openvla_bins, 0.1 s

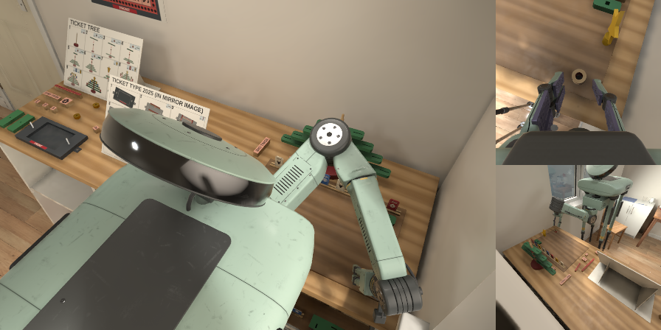R 316 291 957, 8 15 99, 99 10 -10, 49. Base. Camera 986, 0 -69 -73

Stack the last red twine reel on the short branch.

130 126 135 128 128 128 105 128 128 128
